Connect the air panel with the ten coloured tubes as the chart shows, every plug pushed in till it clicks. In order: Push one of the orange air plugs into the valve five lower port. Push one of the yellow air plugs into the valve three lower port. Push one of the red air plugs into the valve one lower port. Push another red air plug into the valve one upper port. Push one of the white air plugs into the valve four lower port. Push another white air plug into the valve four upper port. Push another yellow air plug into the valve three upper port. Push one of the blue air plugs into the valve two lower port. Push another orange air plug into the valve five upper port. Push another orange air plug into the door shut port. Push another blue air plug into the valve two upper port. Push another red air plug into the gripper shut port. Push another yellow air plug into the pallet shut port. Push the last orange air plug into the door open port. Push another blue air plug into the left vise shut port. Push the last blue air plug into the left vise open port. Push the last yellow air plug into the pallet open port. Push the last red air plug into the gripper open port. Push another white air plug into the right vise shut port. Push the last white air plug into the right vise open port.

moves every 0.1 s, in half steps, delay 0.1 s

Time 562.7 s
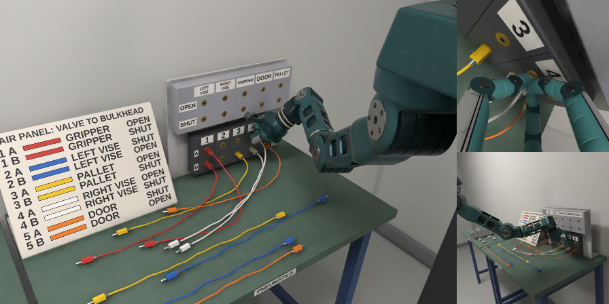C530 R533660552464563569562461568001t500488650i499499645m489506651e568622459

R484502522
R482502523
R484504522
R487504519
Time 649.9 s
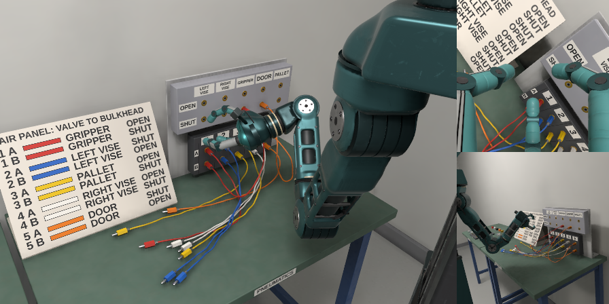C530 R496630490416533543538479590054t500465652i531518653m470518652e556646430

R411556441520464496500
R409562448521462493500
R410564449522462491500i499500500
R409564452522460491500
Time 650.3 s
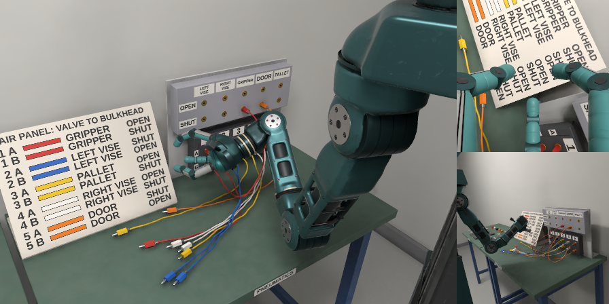C530 R476642477408531525513464593054t500465652i531518653m470518652e550649424

R409564452522458491500
R410564458520458491500
R419564476516464491500
R430562493511472490500
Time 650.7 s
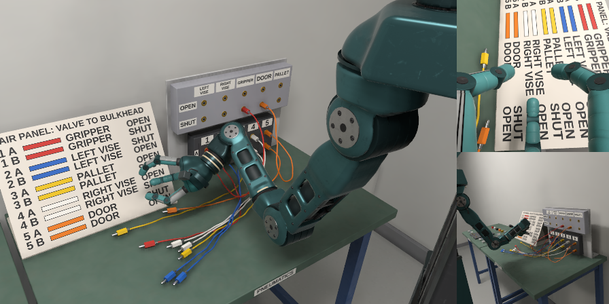C530 R457656467406535502483451585053t500465652i530517653m470518652e541646426

R453566484506470487500
R470568468503464482500
R482564470499470477500
R487552487497480478500
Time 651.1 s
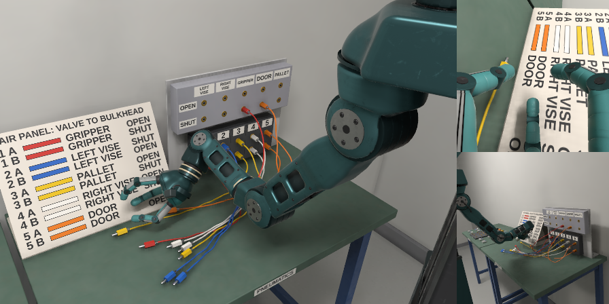C530 R448670463412544481459450576053t500465652i530517653m470518652e531640432

R495532497499492484500
R498510501500498494500
hold
hold
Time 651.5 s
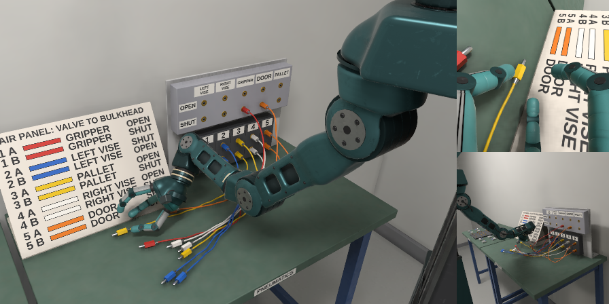C530 R446676462418551475450455574053t500465652i530517653m470518652e525635436

R492508496501498496500t500502500i497499500m502499500
R484518490499496492500t500504500i496497500m504498500
R480520490499496492500t500504500i496497500
R482518491500496494500t500504500i495497500m504498500
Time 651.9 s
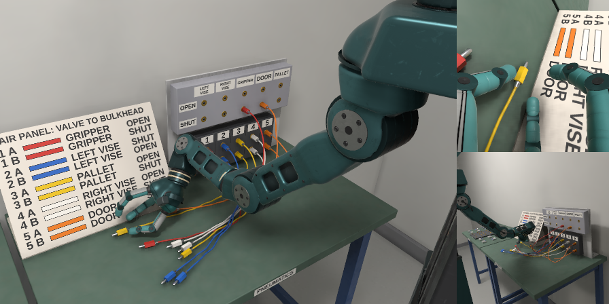C530 R445678460420554474447457574047t500468652i527516653m472516652e523634437

R487516492t500504500i496497500m504498500
R492514494501498497500t500504500i495497500m504498500
R494514496t500504500i495497500m504498500
R495512497t500504500i495497500m504498500
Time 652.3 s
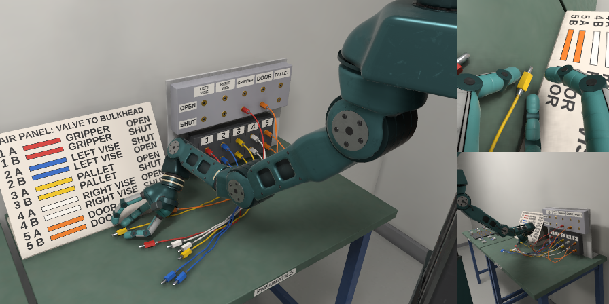C530 R442682459422556473445458572036t500473652i522513653m476514652e520631438

R497510497t500504500i495497500m504498500
R497510499t500503501i495497500m504498501
R500512500t500503501i495497500m503498501
R500514500t500503501i495497500m503498501
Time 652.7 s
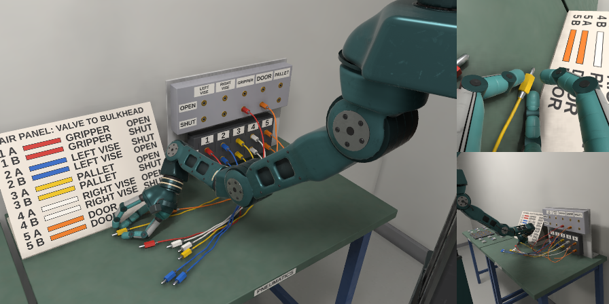C530 R441683459422556473445458572023t500480652i516509653m482510652e519630438

R500518500t500503501i495497500m504498500
R500518500t500498501i495497500m500500501
R500518500t500507497i489493493m511494494
Rt500516491i479488483m522487485
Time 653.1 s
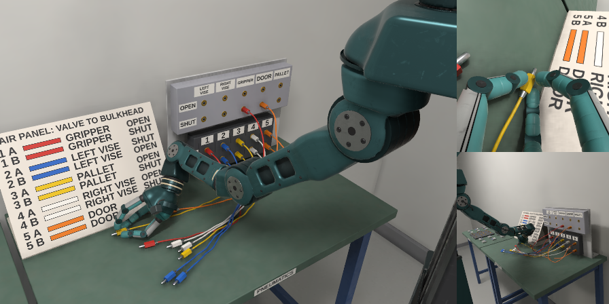C530 R441683459421555473445457572013t500484652i510506653m485509652e519630439

Rt500523486i474485476m530483477
Ri479488482
Rt500520489i483490487m524486483
Rt500515492i487493491m519489487
Rt500511495i492495495m514492492
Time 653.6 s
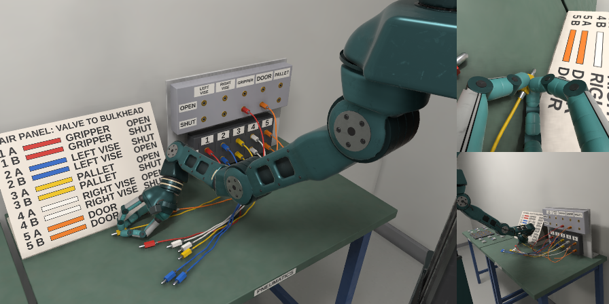C530 R441683459421555472445457572003t500486650i502501646m489506650e518629439

Rt500507497i497498498m509495495
Rt500503499i502501502m504498498
Rt500502500i503502503m503498499
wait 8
R502508499t500500499i502501500m501499499
R501500497t500492501i511506502m494504501
R501496497t500484501i521512503m485509501
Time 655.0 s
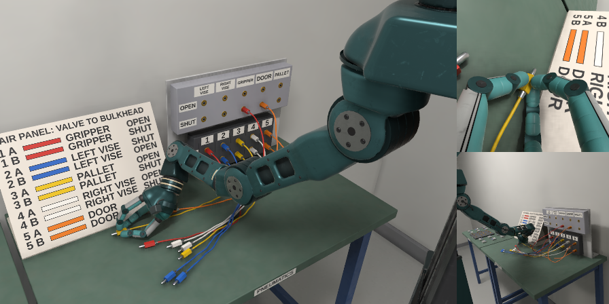C530 R441683459421555473445458572007t500485651i506503649m488507651e519630439

R502492499t500482502i522513503m483510502
R502486499t500484501
R504482501t500487501m492505501
R508478504
